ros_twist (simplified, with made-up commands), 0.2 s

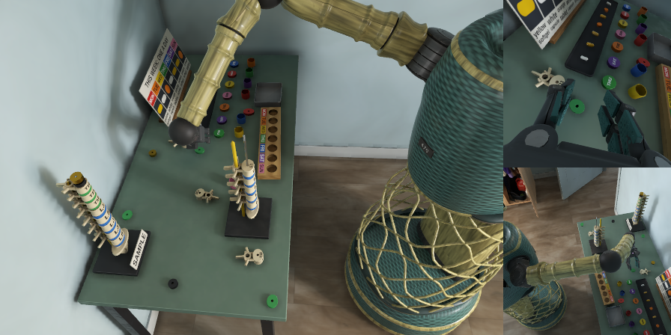R 775 -448 81, -20 -61 -77, -96 29 1, 53. Base. Camera 800 554 1063, -13 -63 -77, -96 28 -7

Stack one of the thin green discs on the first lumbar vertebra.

twist: {linear: {x: 0.028, y: -0.026, z: -0.039}, angular: {x: -0.03, y: 0.02, z: -0.25}}
gripper: {position: 0.053}
cmd_vel: {linear: {x: 0.000, y: 0.000}, angular: {z: 0.00}}
